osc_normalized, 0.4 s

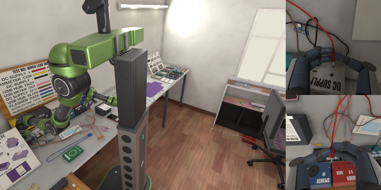R 418 -221 955, 29 0 -96, 16 99 5, 4, tips 0 -14 128, 12 7 131, -12 7 131. L 654 202 838, 3 -20 -98, 36 91 -17, 5, tips 0 11 127, 12 -11 130, -12 -11 131. Base. Camera -409 699 1757, 28 -82 -50, -94 -33 2

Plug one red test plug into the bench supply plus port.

[0.000, 0.000, 0.000, 0.000, 0.000, 0.000, 1.00, 0.000, 0.000, 0.000, 0.000, 0.000, 0.000, 0.000, 0.000, 0.000, 0.039, -0.011, 0.001, 0.000, 0.000, 0.000, 1.00, 0.000, 0.000, 0.000, 0.000, 0.000, 0.000, 0.000, 0.000, 0.000, 0.000, 0.000, 0.000]
